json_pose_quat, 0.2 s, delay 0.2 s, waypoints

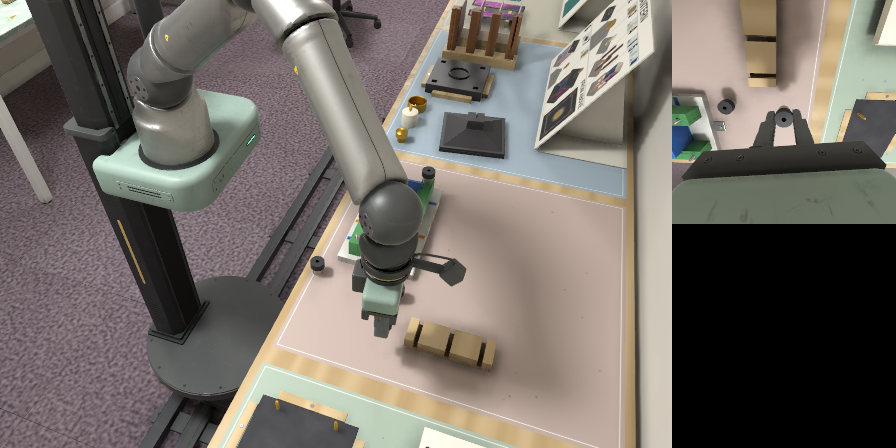R 559 -287 72, 0 0 -100, 10 -100 0, 24. Camera 661 -758 754, -25 66 -71, 94 33 -2
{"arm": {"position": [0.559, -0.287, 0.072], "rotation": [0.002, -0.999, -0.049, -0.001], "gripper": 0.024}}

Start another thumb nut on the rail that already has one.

{"arm": {"position": [0.552, -0.268, 0.112], "rotation": [0.001, -0.985, -0.171, 0.001], "gripper": 0.000}}
